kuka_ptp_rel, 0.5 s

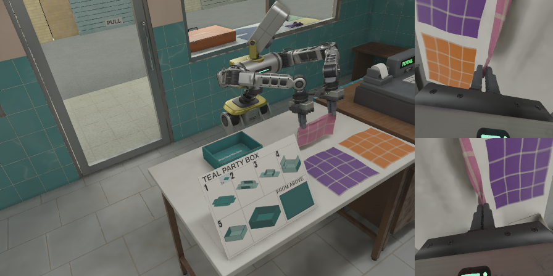R joints 114 24 -111 76 -75 77 -42, 561 -129 986, 20 0 -98, 98 0 20, 2. L joints 109 15 -104 69 101 -81 -38, 564 62 988, 21 0 -98, -98 1 -21, 9. Torso joints 348. Base. Camera 1422 -1055 1732, -76 37 -54, 50 86 -10

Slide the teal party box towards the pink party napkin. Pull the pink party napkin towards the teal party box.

R: PTP_REL {A1 -0.76, A2 0.09, A3 -0.31, A4 0.98, A5 -0.73, A6 -1.00, A7 0.94}
R: GRIP(2.8)
L: PTP_REL {A1 -0.75, A2 0.67, A3 -0.33, A4 1.47, A5 -0.77, A6 0.96, A7 0.85}
L: GRIP(6.2)
